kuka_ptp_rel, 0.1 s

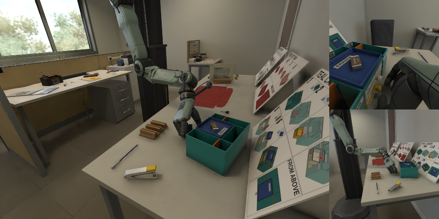R joints -76 15 76 -40 -65 106, 345 572 792, 9 49 -87, 98 -20 -1, 14, tips 23 33 129, 23 80 131, 8 52 90, -13 48 80. Torso joints 686. Base. Camera 820 756 1154, -75 -52 -41, -55 84 -7

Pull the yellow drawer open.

PTP_REL {A1 -0.06, A2 0.76, A3 -1.30, A4 -0.19, A5 0.37, A6 0.43}
